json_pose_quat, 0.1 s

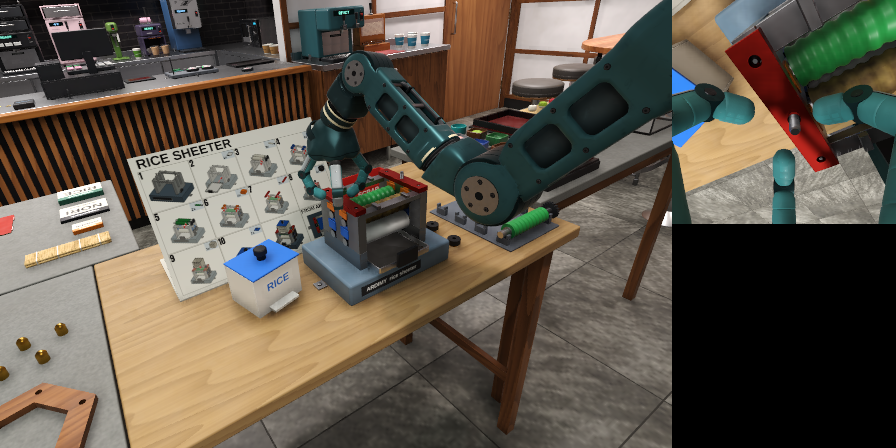R 571 -163 975, 0 1 -100, -100 0 0, 47, tips 0 -32 137, 28 16 137, -28 16 136. Base. Camera 231 445 1311, 43 -76 -48, -89 -46 -7
{"arm": {"position": [0.571, -0.163, 0.975], "rotation": [0.002, -0.708, 0.706, 0.002], "gripper": 0.047, "thumb": [0.000, -0.032, 0.137], "index": [0.028, 0.016, 0.137], "middle": [-0.028, 0.016, 0.136]}, "base": [0.000, 0.000, 0.000]}

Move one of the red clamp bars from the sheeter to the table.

{"arm": {"position": [0.571, -0.163, 0.966], "rotation": [0.004, -0.709, 0.706, 0.001], "thumb": [0.000, -0.032, 0.136], "middle": [-0.027, 0.016, 0.137]}, "base": [0.000, 0.000, -0.001]}
